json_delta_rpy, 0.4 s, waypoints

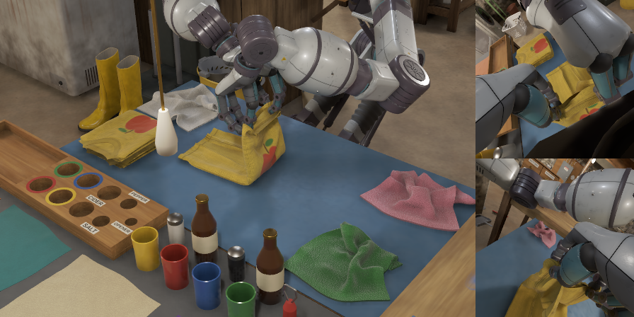R 684 364 964, -7 26 -96, -27 92 27, 0, tips 22 52 151, 31 70 154, 6 69 153. L 796 400 963, -8 25 -97, -27 93 26, 0, tips 23 -51 152, 31 -69 155, 6 -66 153. Base. Camera 1669 1528 1805, -50 -67 -55, -79 61 -3

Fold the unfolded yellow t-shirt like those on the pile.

{"right": {"position": {"x": 12.1, "y": -43.0, "z": -4.9}, "rotation": {"roll": 3.3, "pitch": 1.1, "yaw": 0.3}, "thumb": {"thumb_x": 2.3, "thumb_y": 18.3, "thumb_z": -7.7}, "index": {"index_x": -1.5, "index_y": -16.8, "index_z": -6.9}, "middle": {"middle_x": -0.3, "middle_y": -5.4, "middle_z": -2.4}}, "left": {"position": {"x": 12.2, "y": -42.2, "z": -4.5}, "rotation": {"roll": 3.4, "pitch": 0.8, "yaw": 0.0}, "thumb": {"thumb_x": 1.5, "thumb_y": -21.4, "thumb_z": -8.9}, "index": {"index_x": -1.9, "index_y": 17.1, "index_z": -7.0}, "middle": {"middle_x": 0.6, "middle_y": 4.8, "middle_z": -2.4}}}
